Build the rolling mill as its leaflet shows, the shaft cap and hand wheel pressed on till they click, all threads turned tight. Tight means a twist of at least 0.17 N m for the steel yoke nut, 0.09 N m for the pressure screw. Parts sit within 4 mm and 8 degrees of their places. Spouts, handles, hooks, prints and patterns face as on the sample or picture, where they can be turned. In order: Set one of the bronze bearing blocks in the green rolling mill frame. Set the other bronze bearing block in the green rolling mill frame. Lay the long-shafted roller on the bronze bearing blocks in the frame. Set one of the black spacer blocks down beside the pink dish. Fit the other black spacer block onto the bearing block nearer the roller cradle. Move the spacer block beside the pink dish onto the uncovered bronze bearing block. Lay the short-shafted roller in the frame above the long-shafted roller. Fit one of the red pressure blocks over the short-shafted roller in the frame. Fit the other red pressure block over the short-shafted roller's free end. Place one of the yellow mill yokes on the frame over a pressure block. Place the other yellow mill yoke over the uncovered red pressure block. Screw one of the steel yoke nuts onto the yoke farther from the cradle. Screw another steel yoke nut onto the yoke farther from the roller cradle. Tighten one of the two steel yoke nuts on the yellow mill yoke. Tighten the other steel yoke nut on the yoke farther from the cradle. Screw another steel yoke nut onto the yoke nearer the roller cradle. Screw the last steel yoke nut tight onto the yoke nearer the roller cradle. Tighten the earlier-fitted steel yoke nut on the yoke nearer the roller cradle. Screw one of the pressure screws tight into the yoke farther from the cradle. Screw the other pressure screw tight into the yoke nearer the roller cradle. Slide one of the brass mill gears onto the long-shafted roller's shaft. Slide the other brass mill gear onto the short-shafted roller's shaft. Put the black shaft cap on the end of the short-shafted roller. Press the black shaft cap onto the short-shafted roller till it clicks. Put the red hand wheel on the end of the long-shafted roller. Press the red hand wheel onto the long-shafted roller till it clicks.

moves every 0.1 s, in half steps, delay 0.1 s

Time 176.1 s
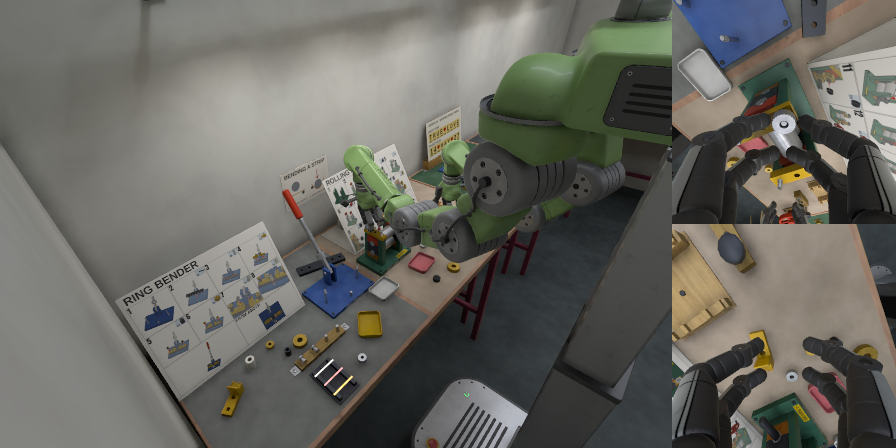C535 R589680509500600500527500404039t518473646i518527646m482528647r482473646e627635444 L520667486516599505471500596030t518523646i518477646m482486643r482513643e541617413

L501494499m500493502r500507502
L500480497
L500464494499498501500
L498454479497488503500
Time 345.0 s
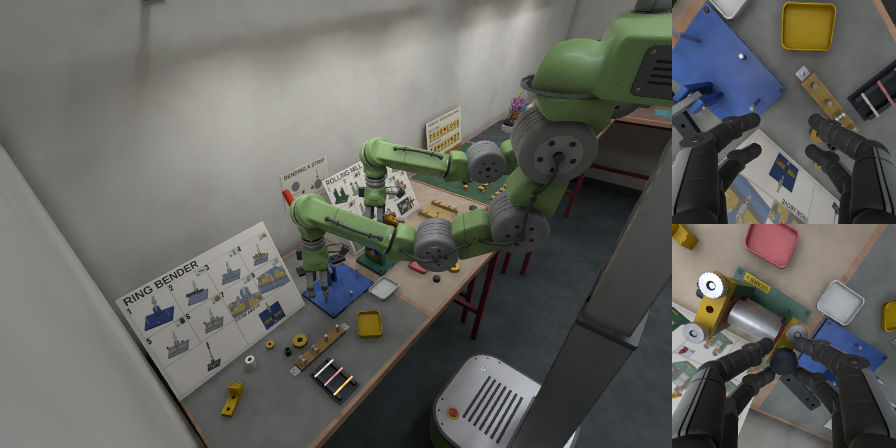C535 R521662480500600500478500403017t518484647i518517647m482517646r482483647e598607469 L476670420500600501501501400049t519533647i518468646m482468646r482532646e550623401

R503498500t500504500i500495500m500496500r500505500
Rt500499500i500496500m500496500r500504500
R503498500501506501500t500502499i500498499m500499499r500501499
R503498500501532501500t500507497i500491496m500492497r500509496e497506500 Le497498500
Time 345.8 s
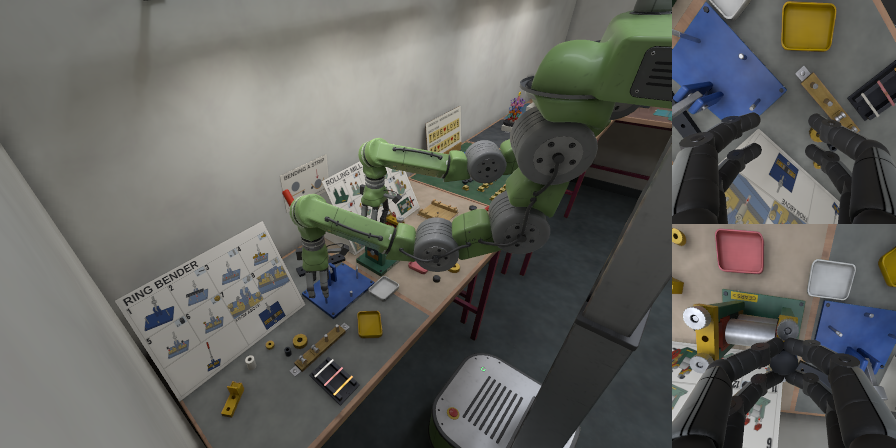C535 R521663480500600500435500424000t519494644i518507645m482508644r482492645e598606469 L476671420500600501501501400049t519533647i518468646m482468646r482532646e550623401

R503496500499594501500i500480489m500482491r500520490
R504496501500594500500t499510495i500482491m500485493r500518491e497492500 Le497498500
R503496500500594500500t499508496i500485493m500488495r500515493
R503496500500594500500t499507497i500487494m500490496r500512495
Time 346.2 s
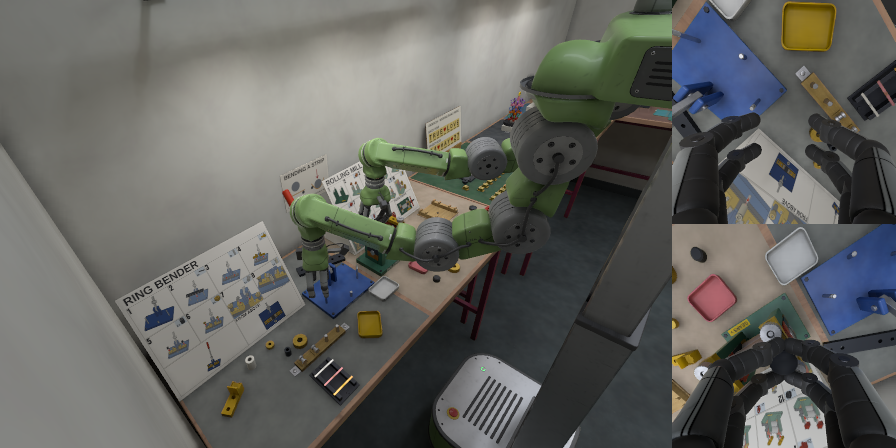C535 R521663480500600500401500483000t520494644i518507645m482507644r482493645e598604469 L476670420500600501501501400049t519533647i518468646m482468646r482532646e550622401

R504496498500594500500t499506497i500489495m500491496r500511495
R504496498500588500500t499505498i500490496m500493497r500510496
R504496498500574503500t499504499i500492497m500494498r500508497
R504496498500546503500t499503499i500493497m500496498r500507497
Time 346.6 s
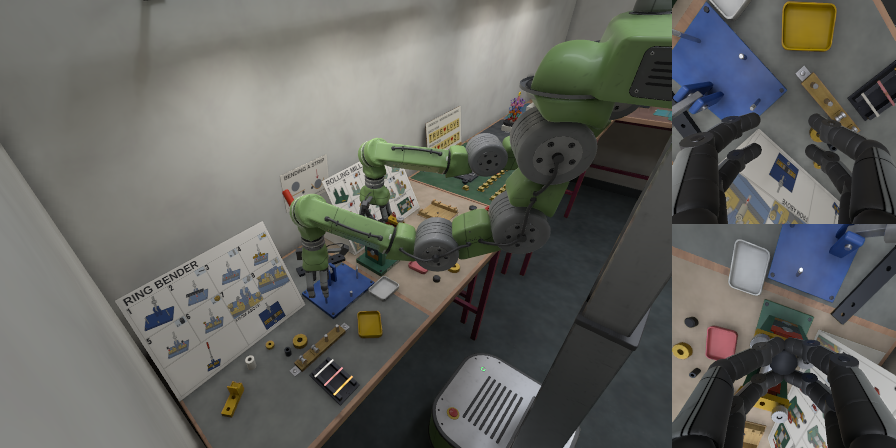C535 R521663480500600500412500547000t520494645i518507645m482507644r482492645e598601469 L476671420500600501501500400049t519533647i518468646m482468646r482532646e550622401

Rt499502499i500494498m500497499r500506498
Rt499500500i500497499m500499500r500503499
R503498500m500499500
R503498500500504500500t499499501i500499500m500500501r500501500
R503498500500526500500m500501501
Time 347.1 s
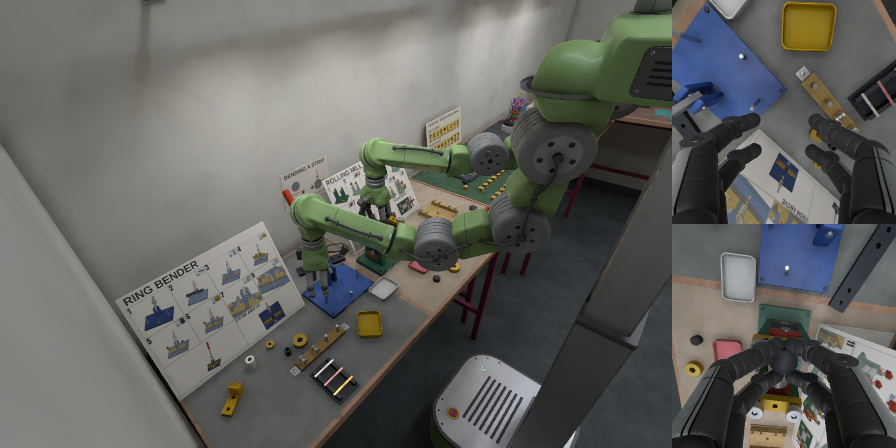C535 R521663480499600500419499558000t520493645i518508646m482508645r482491646e598601469 L476670420500600501501501400049t519533647i518468646m482468646r482532646e550622401

R503498500500552500500t499499500r500501500
R504498498500570500500t499499500i500500499r500501500e496494502 Le497498500
R504500498500576500500
R503500500500574500500t499499500m500501500
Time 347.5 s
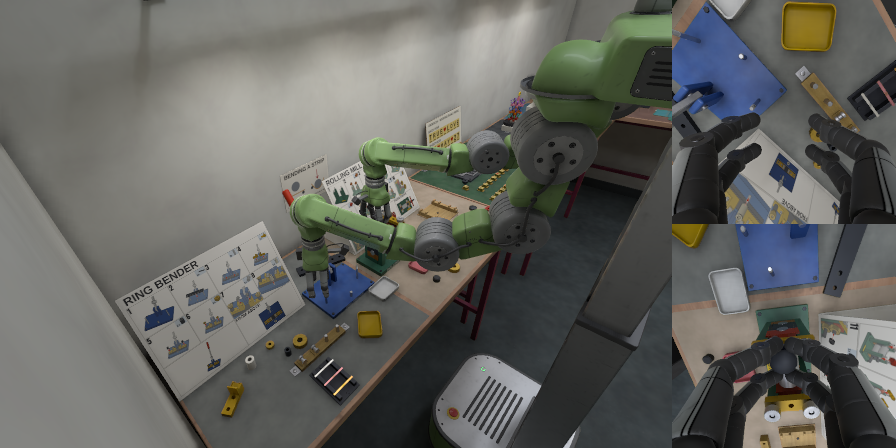C535 R521662480500600500442500581001t519492646i518509646m482509646r482491646e598599469 L476670420500600501501501400049t519533647i518468646m482468646r482532646e550622401

R503498500499566501500i500499500
R503498500499540501500
R503498500500514500500
Rt499501500i500498499m500499500
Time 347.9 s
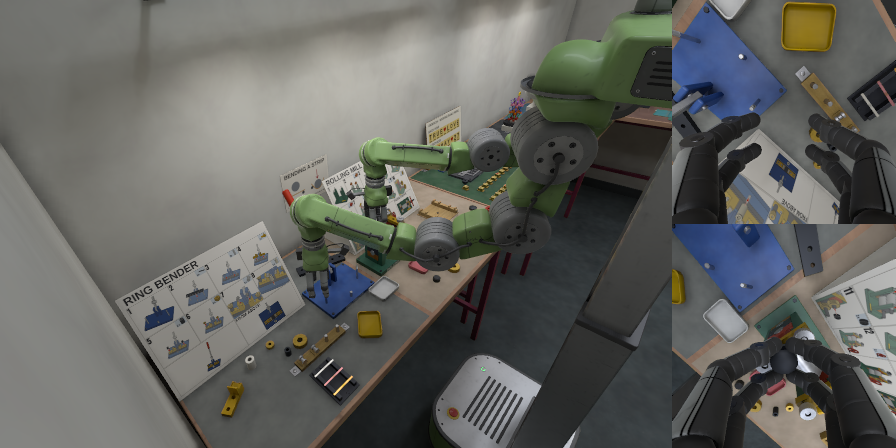C535 R521662480500600500483500599003t519491646i518510646m482510646r482491646e598597469 L476670420500600501501501400049t519533647i518468646m482468646r482532646e550622401

Rr500502499
R503498500500504500500
R503498500500526500500r500501500
R503498500501552501500i500499500
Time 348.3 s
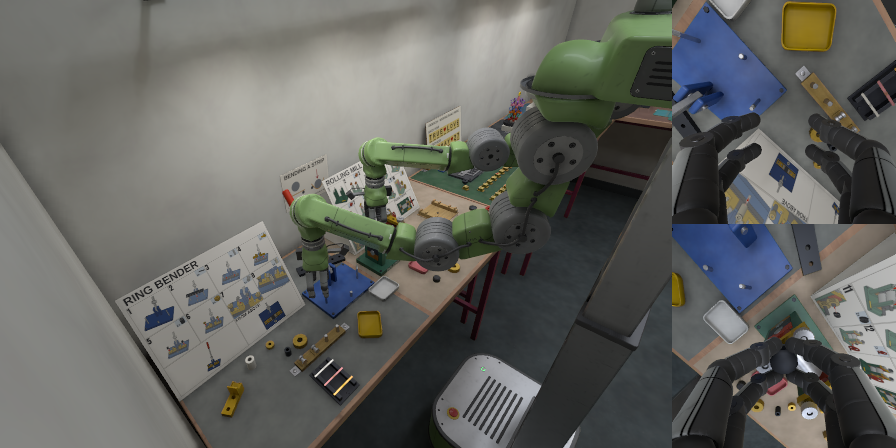C535 R521662480500600500485500599003t519491646i518509646m482509646r482491646e598597469 L476670420500600501501501400049t519533647i518468646m482468646r482532646e550622401

R503498500501570501500
R503500500499576501500m500501500
R503500500499574501500t499500500
R503500500500566500500
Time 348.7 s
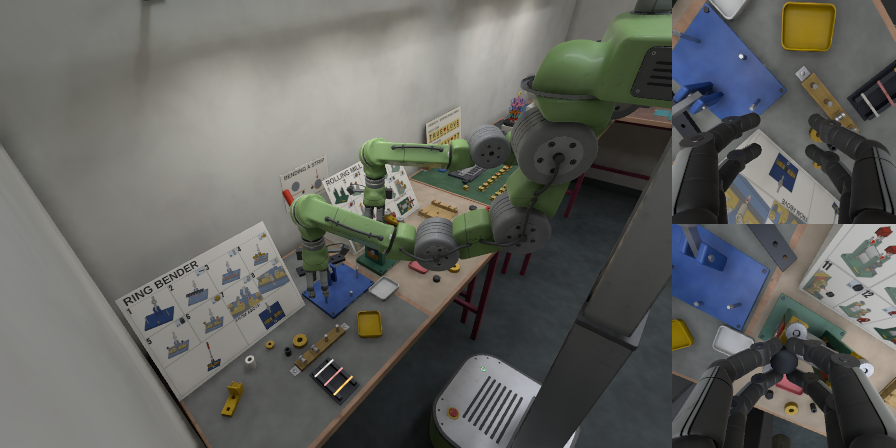C535 R521662480500600500530500595003t519491646i518510646m482510646r482491646e598595469 L476670420500600501501501400049t519533647i518468646m482468646r482532646e550622401

R503498500500540500500r500499500
Rm500499500
R504500501500502500500
hold
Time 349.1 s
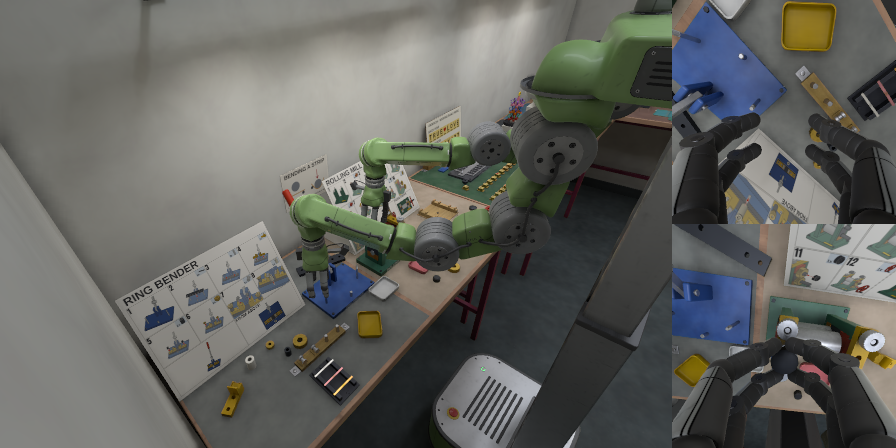C535 R521662480500600500558500581003t518490647i518509646m482511646r482491646e598593469 L476671420500600501501501400049t519533647i518468646m482468646r482532646e550622401

R503500500500504500500
R503500500500520500500e497508500
R503498500500536500500
R504500501500544500500t500502500i500499500r500501500
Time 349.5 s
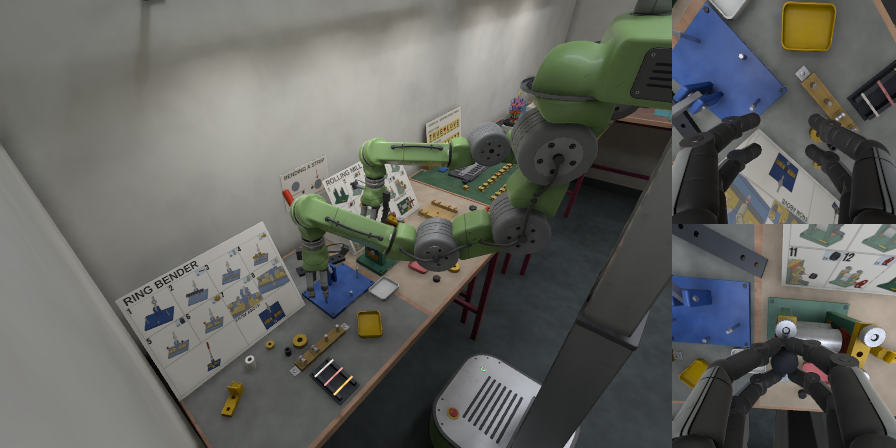C535 R521662480500600500566500575003t518490647i518509646m482512647r482490647e598593469 L476671420500600501501501400049t519533647i518468646m482468646r482532646e550622401

R506498500500544500500
R506498500500530500500e497482500
hold
hold
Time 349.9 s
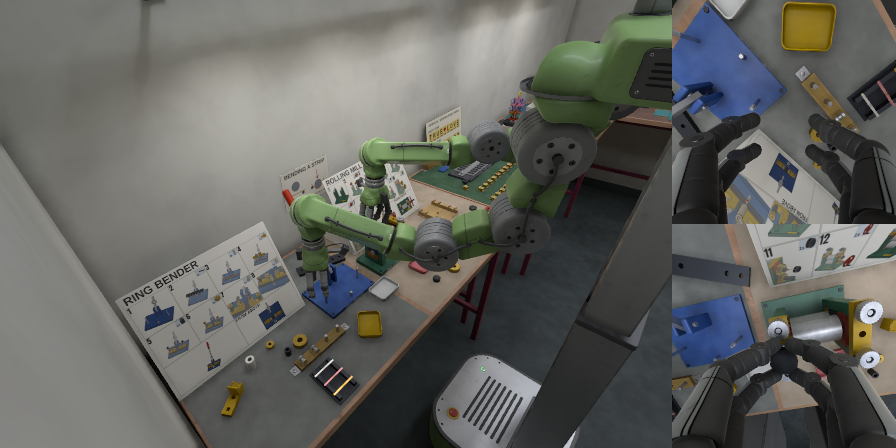C535 R521662480500600500582500557003t519490647i518509647m482512647r482490647e598592469 L476670420500600501501501400049t519533647i518468646m482468646r482532646e550622401

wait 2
Rt500500499i500501499m500499499r500500499
Rt500496499i500505500m500503500r500496500
Rt500492499i500509500m500506500r500492500
Rt500492500i500509501m500506500r500492500
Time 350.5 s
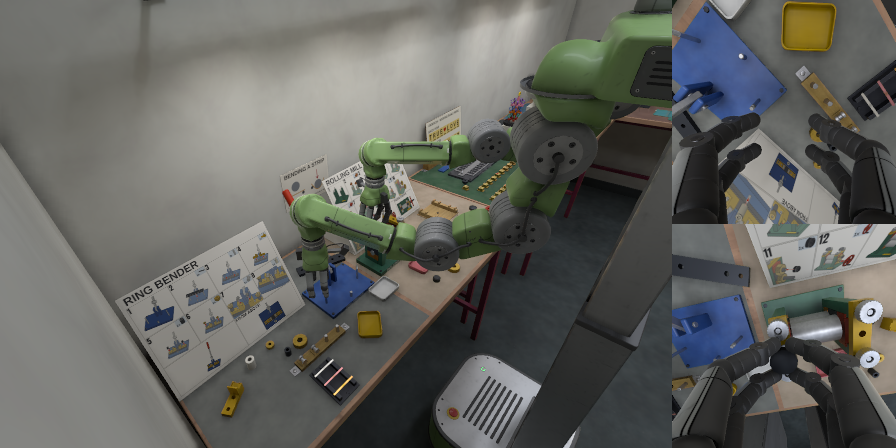C535 R521663480500600500582500557005t519489647i518510646m482512647r482489646e597591469 L476670420500600501501501400049t519533647i518468646m482468646r482532646e550622401

Rr500493500
Rr500497500
Ri500501500r500499500
R504498498500498500500
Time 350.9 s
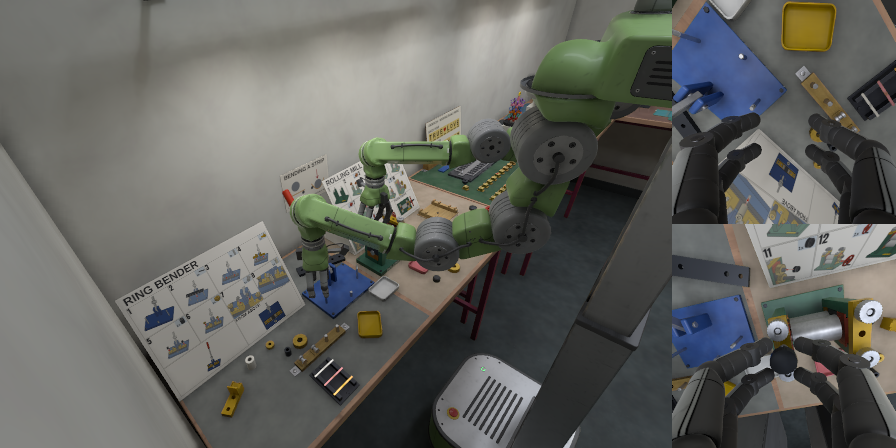C535 R521662480500600500582500557021t519481647i518518647m482518647r482481647e597591469 L476670420500600501501501400049t519533647i518468646m482468646r482532646e550622401

R503498500500472500500r500501500e500518500 Le497498500
R503498500500436500500
R503500500500410500500
R503498500501396501500
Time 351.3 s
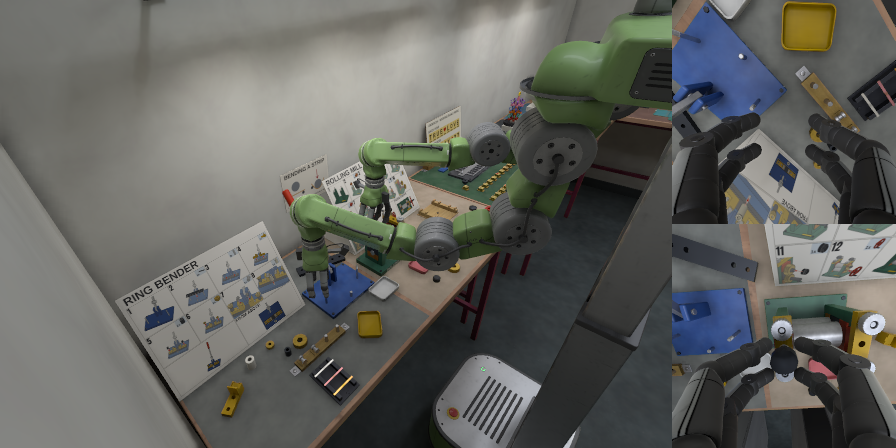C535 R521663480500600500568500573022t519481647i518519647m482518647r482481647e598594469 L476671420500600501501501400049t519533647i518468646m482468646r482532646e550622401

R504498498499392501500
R506498500500390500500
R504498501500390500500
R503498500500390500500
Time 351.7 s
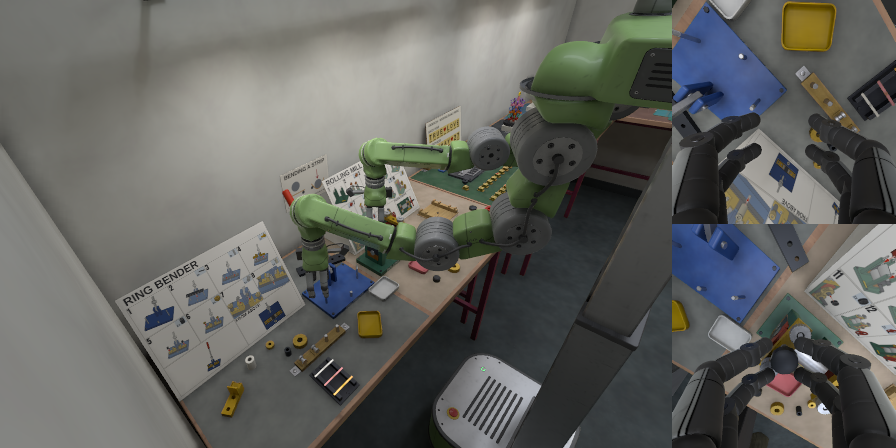C535 R521662480500600500497500600022t519481647i518519647m482518647r482482647e598597469 L476670420500600501501501400049t519533647i518468646m482468646r482532646e550622401

R503498500500390500500
R503498500500392500500
R503500500500398500500
R503498500500408500500
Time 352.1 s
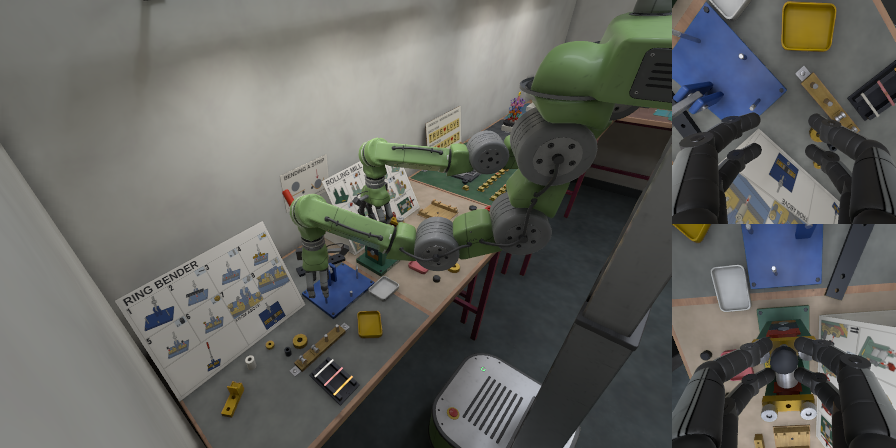C535 R521663480500600500426500567022t519481647i518519647m482518647r482482647e598600469 L476671420500600501501501400049t519533647i518468646m482468646r482532646e550622401

R504498501500440500500
R504498498500474500500
hold
R503498500
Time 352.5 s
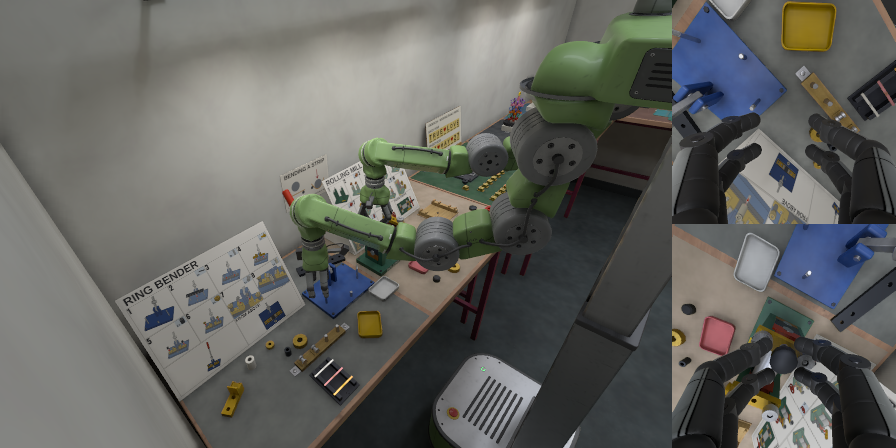C535 R521663480500600500404500527022t519481647i518519647m482518647r482482647e598601469 L476670420500600501501501400049t519533647i518468646m482468646r482532646e550622401

Rt500502500i500498500m500498500r500502500e499516501
R504498501499502501500t500505500i500494500m500495500r500505500e499518501 Le497498500
Rt500505500r500505500
Rt500505500i500494500m500495500r500505500
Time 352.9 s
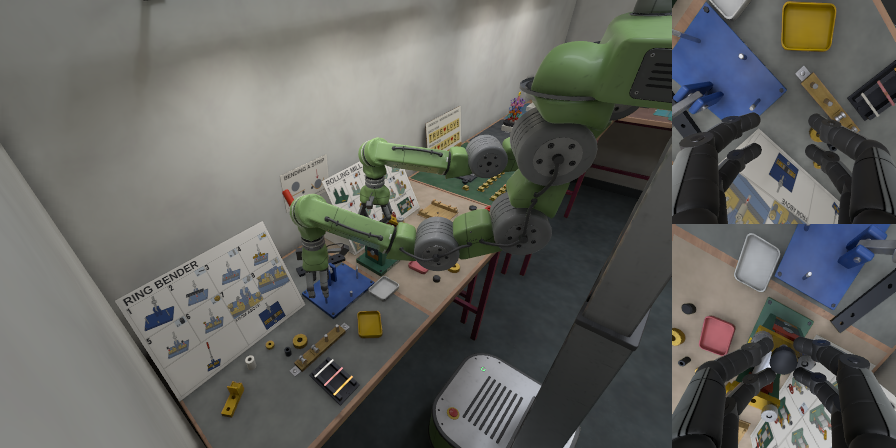C535 R521662480500600500404500527018t519483647i518517647m482517647r482483647e598603469 L476671420500600501501501400049t519533647i518468646m482468646r482532646e550622401

Rt500502499i500497499m500498499r500502499
Rt500510496i500485494m500486494r500515494
R503498500500502500500t500514494i500480490m500481491r500520491
R503498500500522500500t500514493i500479489m500480490r500520490
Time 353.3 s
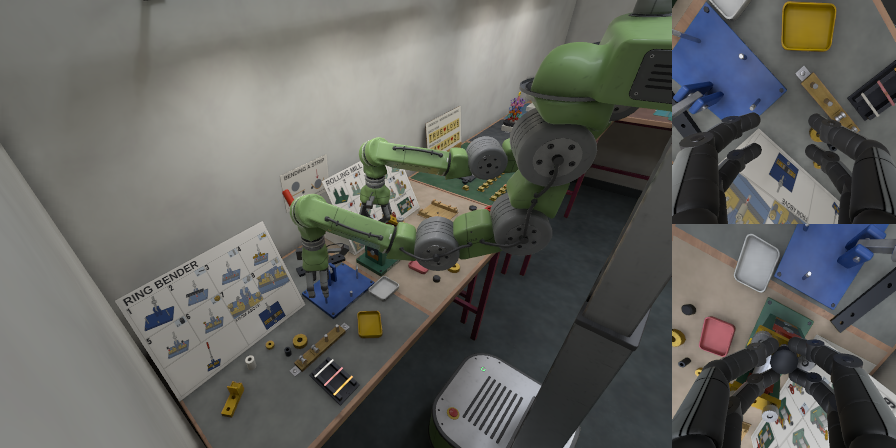C535 R521663480500600500404500528006t519489646i518511646m482511645r482489646e598604469 L476670420500600501501501400049t519533647i518468646m482468646r482532646e550622401

R504498498500548500500t499512494i500479489m500482491r500519490
R506498500500568500500i500480490m500483492r500518491
R504496498500578500500t499510495i500480490m500483491
R504496498500576500500t499511495m500482491r500518491
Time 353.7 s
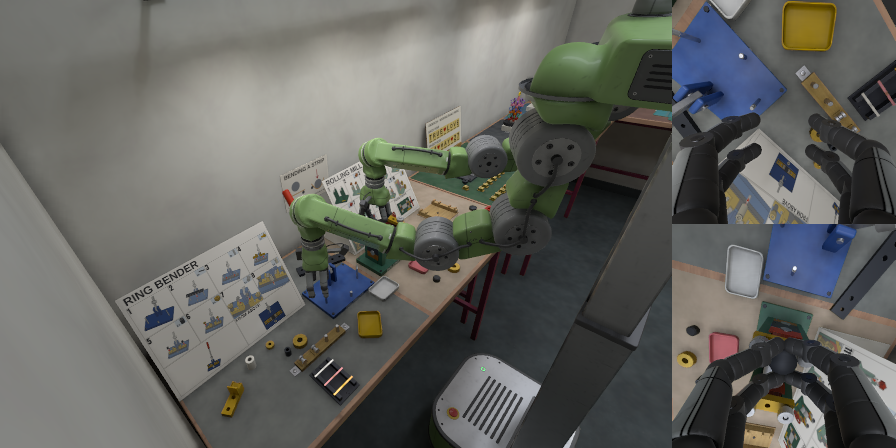C535 R521663480500600500416500555000t520494644i518507645m482506644r482494644e598602469 L476671420500600501501501400049t519533647i518468646m482468646r482532646e550622401

R504496498500568500500m500482491
R504496498500546500500t499510496i500485492m500483492r500514493
R504496498501522501500t499509497i500488494m500485494r500510495
R504496498500508503500t499508497i500492496m500487495r500507496
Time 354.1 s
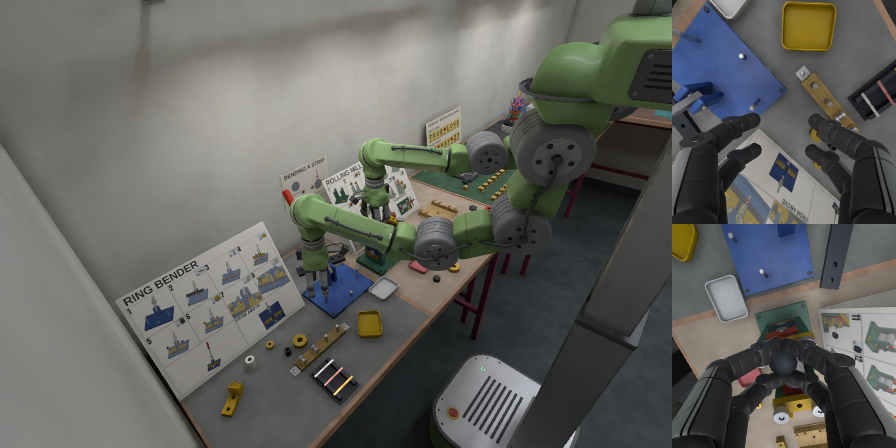C535 R521663480501600500449500586000t520492645i518503644m482508645r482498643e598600469 L476671420500600501501501400049t519533647i518468646m482468646r482532646e550622400

Rt499507498i500495497m500489496r500504498
Rt499506498i500496498m500490496r500503498
Rt499502499i500500499m500494498r500498500
Rt499494500i500510501m500503500r500489502
Rt499487501i500518503m500511501r500480503
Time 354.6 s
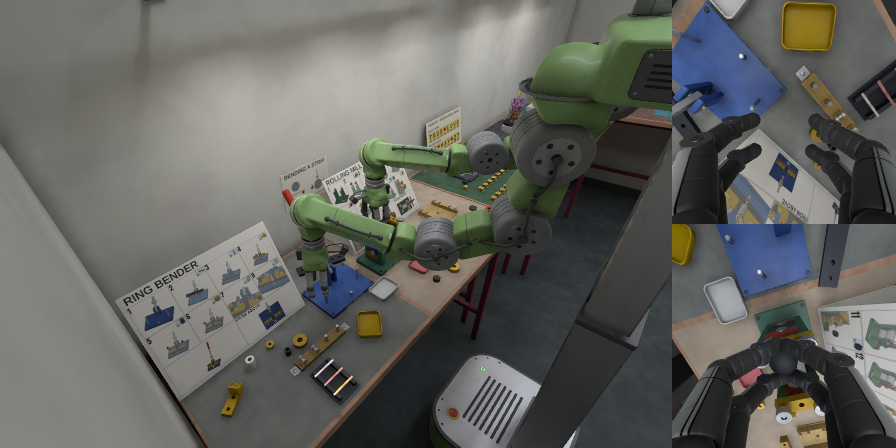C535 R521663480500600500450500587000t520491646i518503644m482510646r482499643e598600469 L476671420500600501501501400049t519533647i518468646m482468646r482532646e550622400

Rt499487501i500521503m500512500r500478503
Rt499490501i500525505r500473505
R504492498t500496500i500526504m500505500r500470505
Rt500499500i500508501r500487502
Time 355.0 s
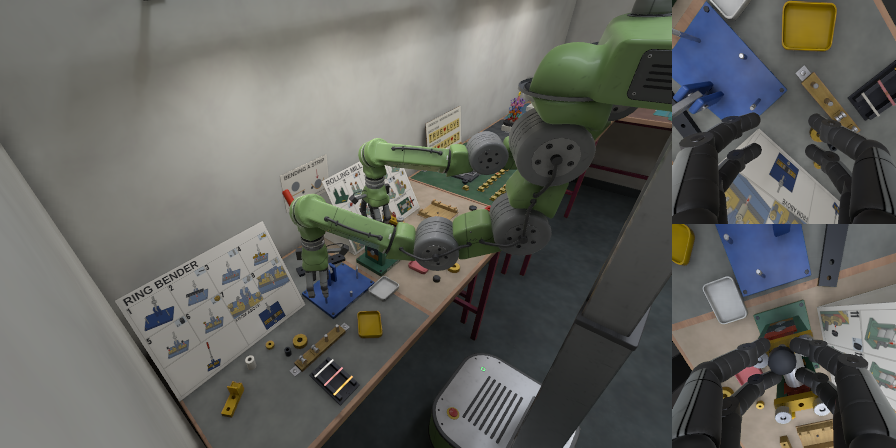C535 R521663480500600500450500587025t518478647i518519646m482521646r482483645e598600469 L476671421500600501501500400049t519533647i518468646m482468646r482532646e550622401

Ri500499500r500500501
R503488503i500495500r500506500
R507472504500498500500e500496503 Le497498500
R524468512500490500500
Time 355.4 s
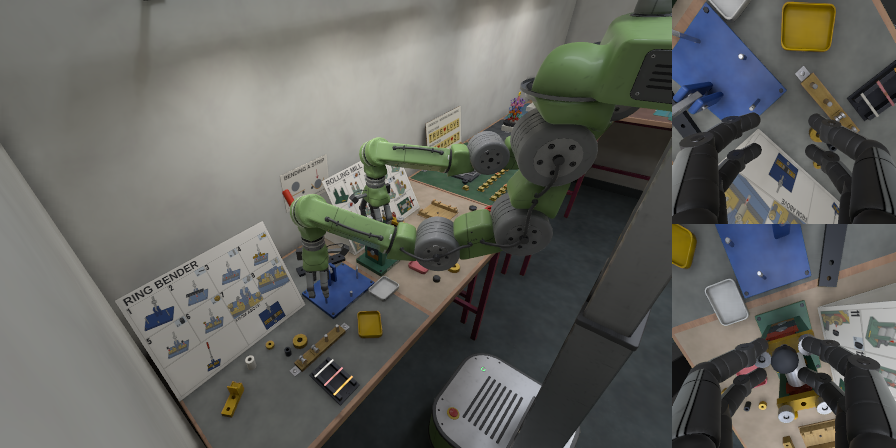C535 R521662480499600500452500588033t518476647i518525647m482523646r482474647e598599469 L476671420500600501502501400049t519533647i518468646m482468646r482532646e550622400

R543474521500478500500i500499500
R556484530500470500500
R564490534500466500500
R566498537499466499500
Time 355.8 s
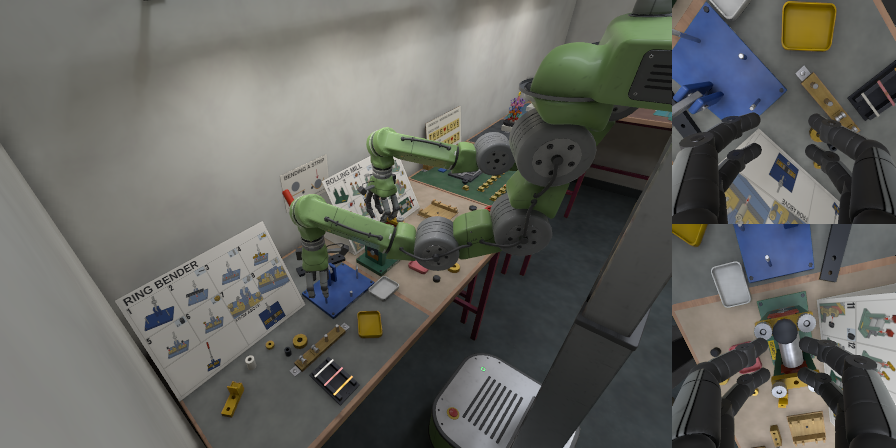C535 R528656484499600500440499580031t518476647i518524647m482523646r482476647e605602470 L476670420500600501501501400049t519533647i518468646m482468646r482532646e550622401

R566500537500464497500
R566502537501464499500
R565504539501464499500
R566506537500464500500
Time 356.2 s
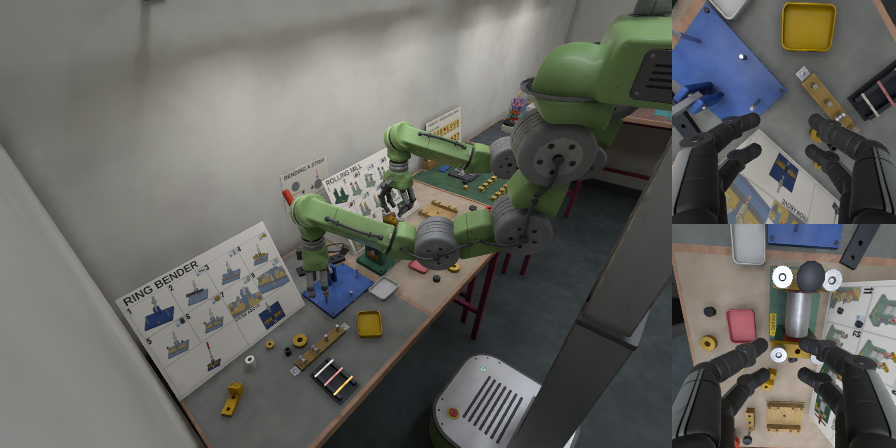C535 R542656492499600500421499562031t518476647i518523647m482523646r482476647e616607472 L476671420500600501501501400049t519533647i518468646m482468646r482532646e550622401

R566506537500464500500
R566506537500464497500
R566506537500464497500
R565508536500466500500
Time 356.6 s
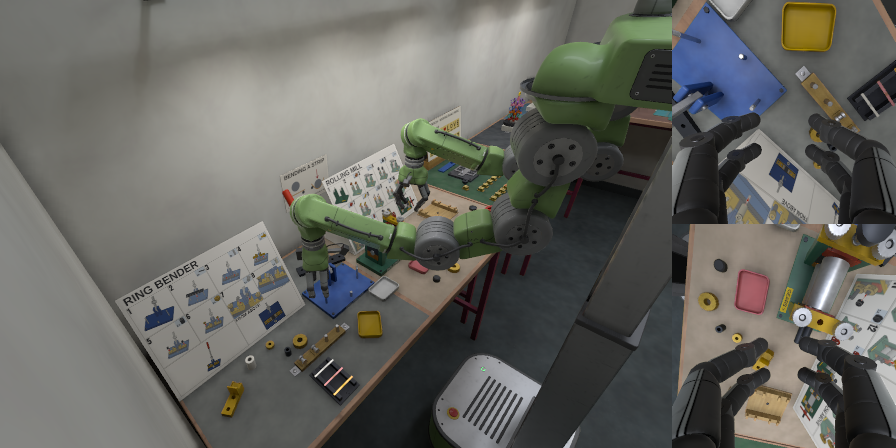C535 R555658500499600500408499539031t518476647i518523647m482523646r482476647e627611473 L476670420500600501501501400049t519533647i518468646m482468646r482532646e550622401

R566510537500466500500
R566510537501464499500
R566510537501464499500
R566510537501466499500
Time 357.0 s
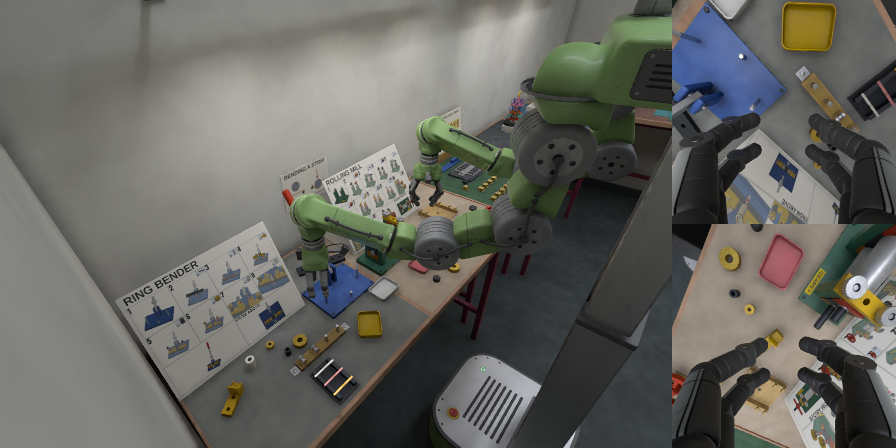C535 R569660508499600500401499513031t518476647i518523647m482523646r482476647e636615473 L476670420500600501501501400049t519533647i518468646m482468646r482532646e550622401

R566512537501466499500
R565512536500464500500
R565512536500464500500
R566514537501464499500
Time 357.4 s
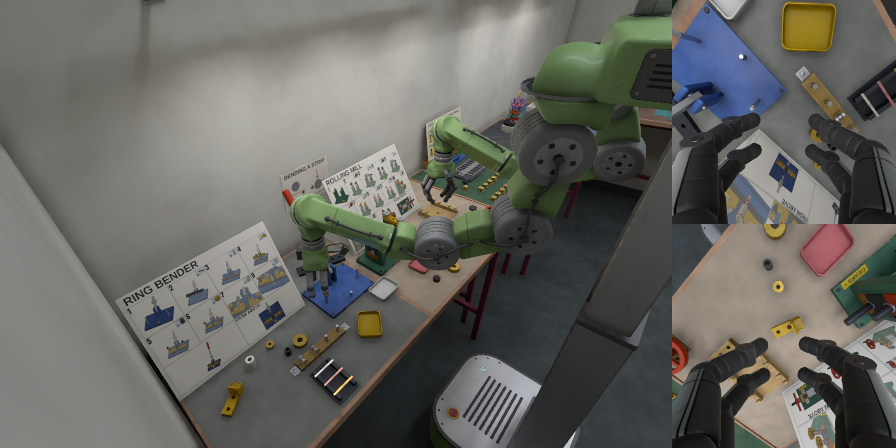C535 R583662516499600500401499487031t518476647i518523647m482523646r482476647e643619472 L476670420500600501501501400049t519533647i518468646m482468646r482532646e550622401

R566514537501464499500
R565516536501464499500
R564516537501466499500
R564518537501466499500
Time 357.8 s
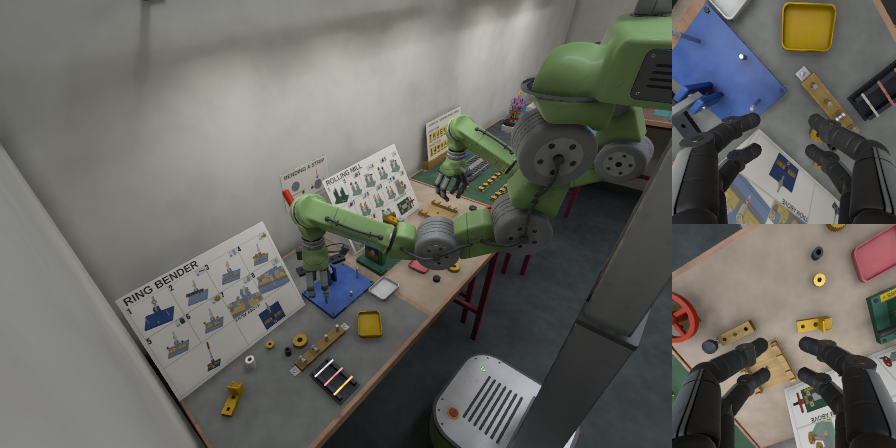C535 R596665524499600500408499462031t518476647i518523647m482523646r482476647e649623471 L476670420500600501501501400049t519533647i518468646m482468646r482532646e550622401

R565518536500464500500
R565520536500464500500
R565522536501464499500
R565528536501464499500
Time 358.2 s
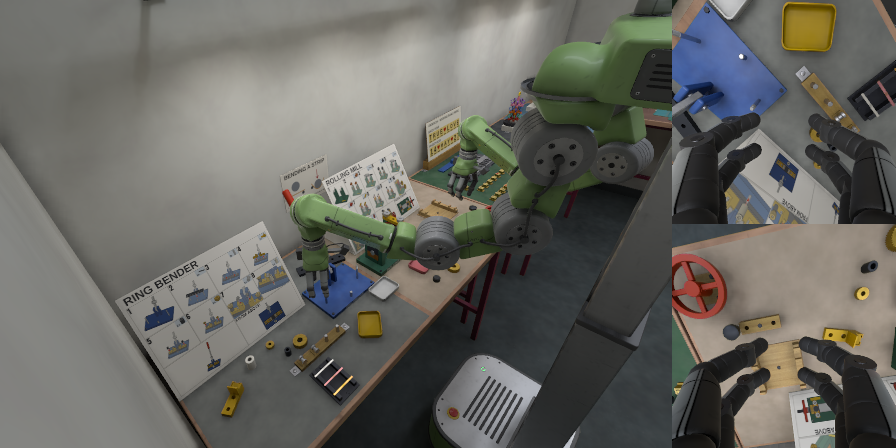C535 R610669532499600499421499439031t518476647i518523647m482523646r482477647e652627471 L476670420500600501501501400049t519533647i518468646m482468646r482532646e550622401

R564532534501466499500
R559538533501468499500
R555544532501470499500
R540544521503478500500
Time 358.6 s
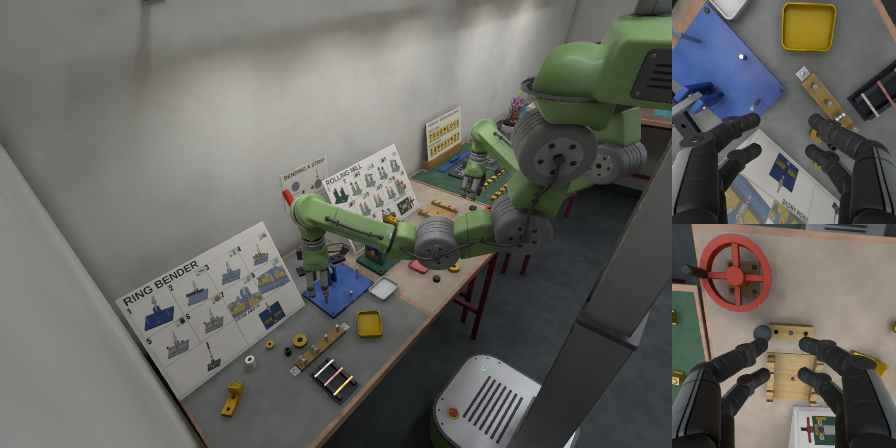C535 R623677540500600499438499421031t518476647i518523647m482523646r482476647e654632472 L476670420500600501501501400049t519533647i518468646m482468646r482532646e550622401

R523538510501486501500
R510524504500476500500
R504508501501456499500
R501500499503436500500
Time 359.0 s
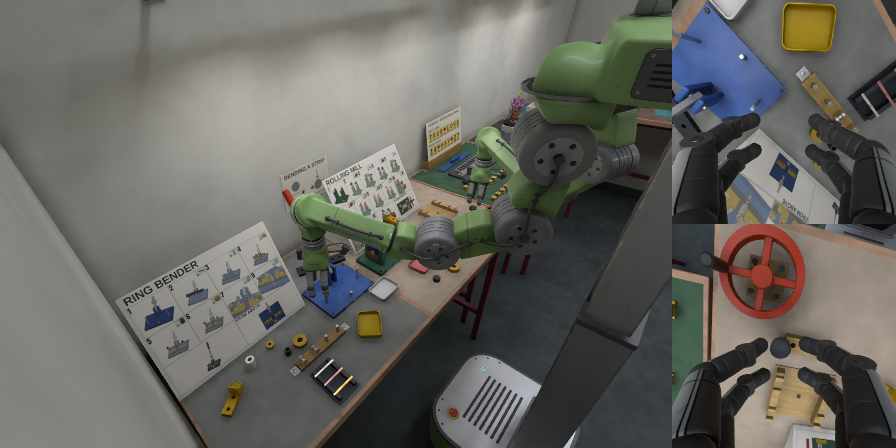C535 R628685543499600499452499412031t518476647i518523647m482523646r482477647e655635472 L476670420500600501501501400049t519533647i518468646m482468646r482532646e550622401

R500498497501420501500
R501498499500414500500
R503500500500414500500
R503500500500422500500
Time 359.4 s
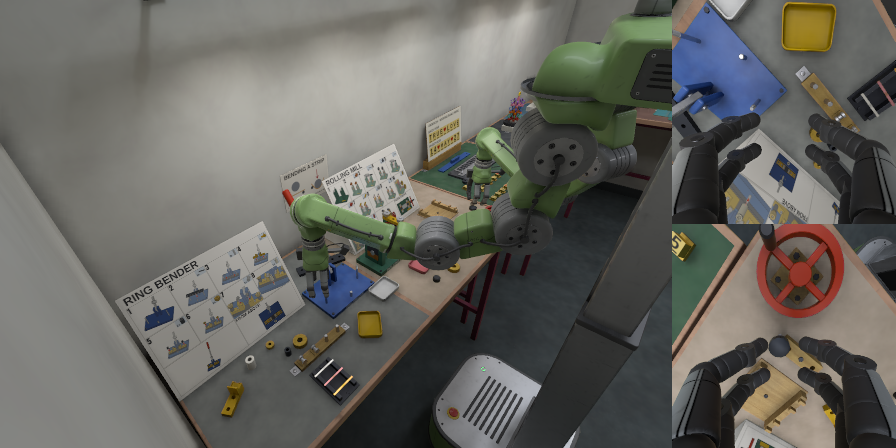C535 R628685543500600500504500400031t518476647i518523647m482523646r482477647e655637472 L476670420500600501501501400049t519533647i518468646m482468646r482532646e550622401

R501498499500436500500
R501498499500460500500
R501500499501484501500
R501500499
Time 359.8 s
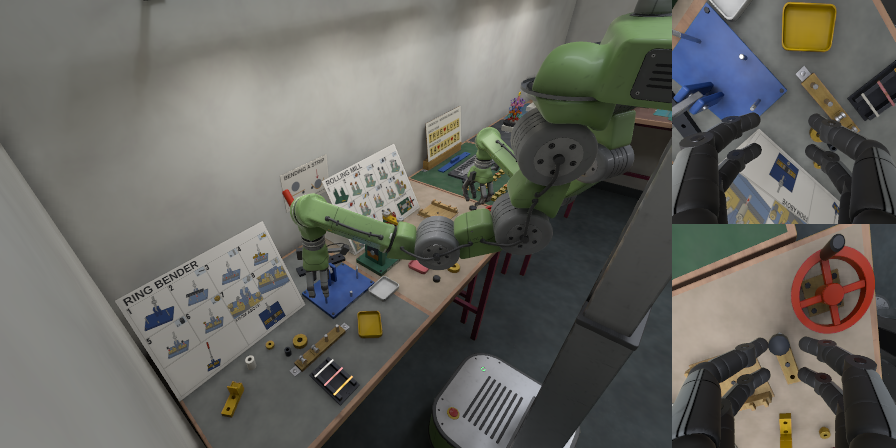C535 R628685543500600499548500412031t518476647i518523647m482523646r482477647e655638473 L476670420500600500501500400049t519533647i518468646m482468646r482532646e550622401

R501500499500500500500
Re500486500 Le500488500
R500508503
R499520507
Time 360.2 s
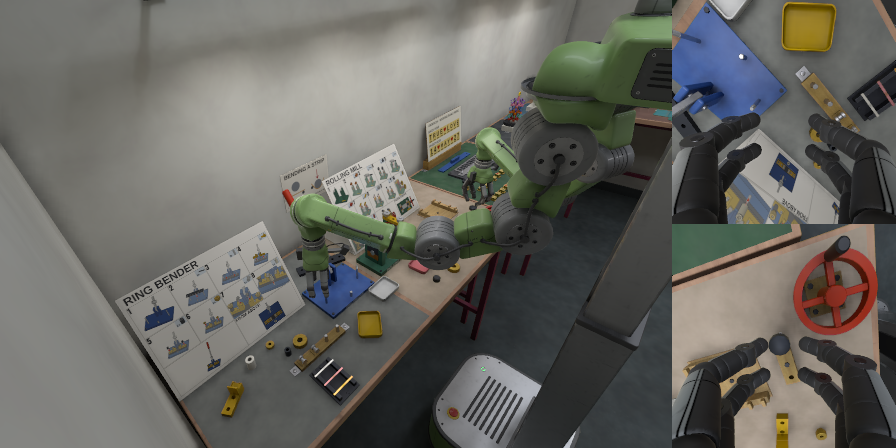C535 R628685543500600500550500413031t518476647i518523647m482523646r482477647e655637472 L476670420500600501502500400049t519533647i518468646m482468646r482532646e550621401

R500532506501500499500
R500536503
R500534500
R501526501
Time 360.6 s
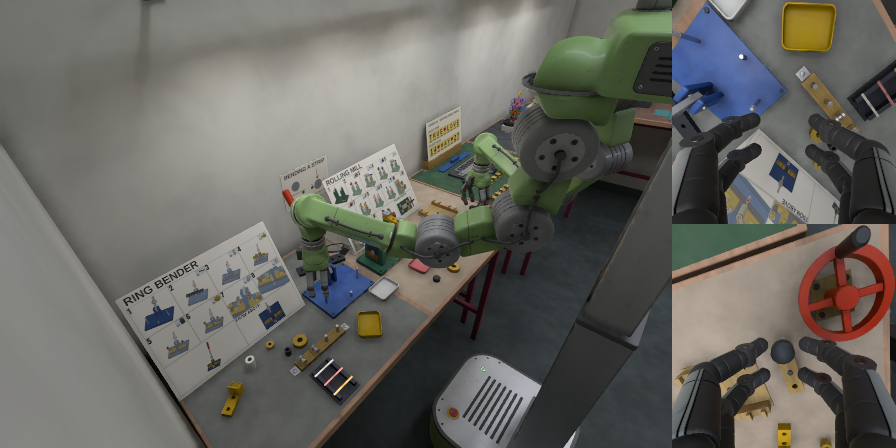C535 R628691544500600500550500413031t518476647i518523647m482523646r482477647e655637473 L476670420500600500501500400049t519533647i518468646m482468646r482532646e550620400

R503516500
hold
hold
hold
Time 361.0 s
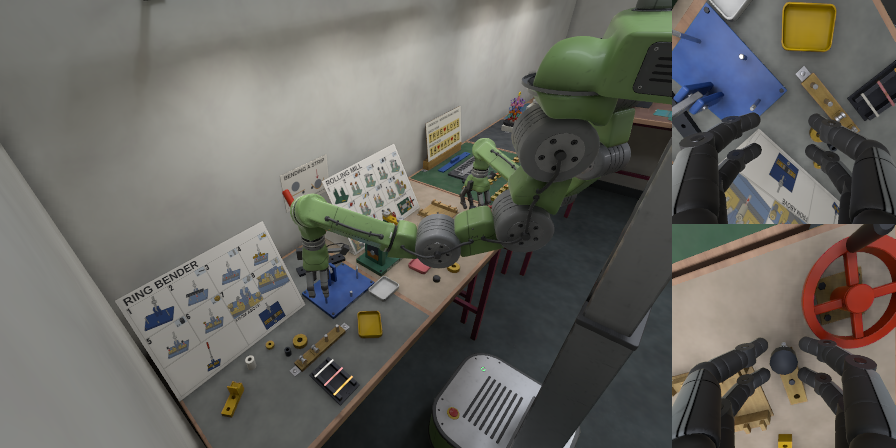C535 R628695544500600500550500413031t518476647i518523647m482523646r482477647e655638472 L476670420500600501501501400049t519533647i518468646m482468646r482532646e550620400

hold
hold
R500500497
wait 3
Rt500505500i500495500m500496500r500505500
Rt500510500i500489500m500491500r500511500
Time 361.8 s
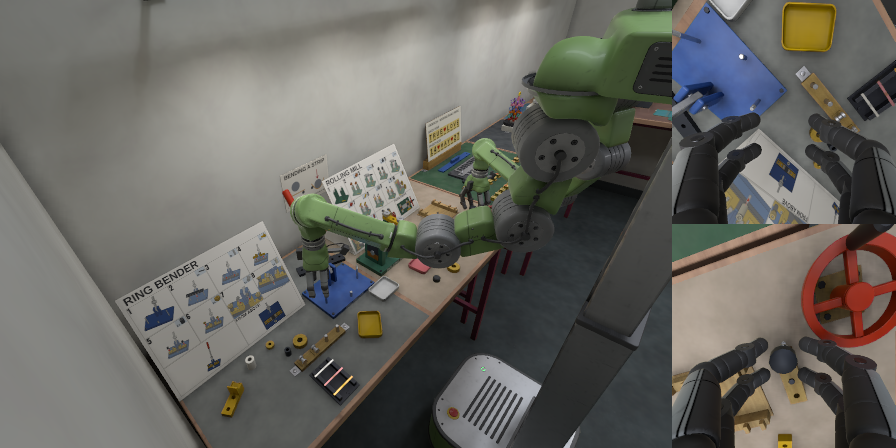C535 R628695544500600500550500413031t518477647i518523647m482523646r482477647e655638472 L476670420500600501501501400049t519533647i518468646m482468646r482532646e550620400

Rt500512500i500488500m500489500r500512500
Rt500502500i500496499m500497500r500504499
Rt500506498i500491497m500491498r500509497
Rt500503500i500497500m500497500r500503500
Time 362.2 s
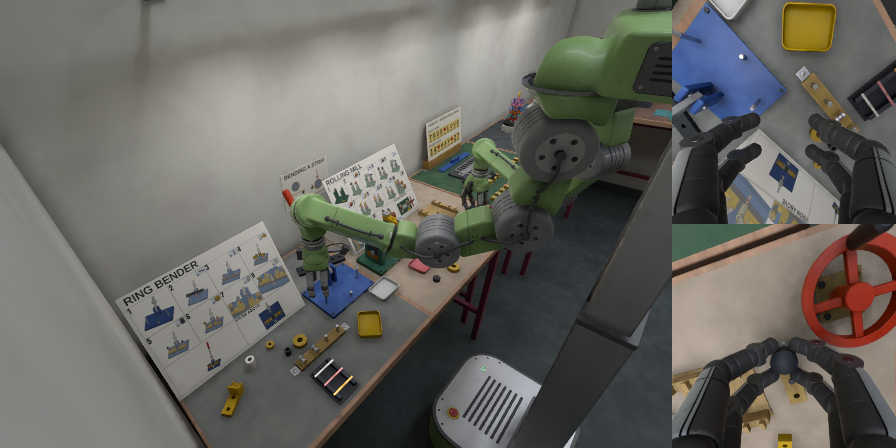C535 R628695544500600500550500413011t518486647i518513646m482514646r482487646e655638472 L476670420500600500501500400049t519533647i518468646m482468646r482532646e550620400

Rt500503499i500497499m500497499r500503499
Rt500504498i500493497m500494497r500507497
Rt500508496i500487494m500489495r500512494
Rt500507497i500489495r500511495
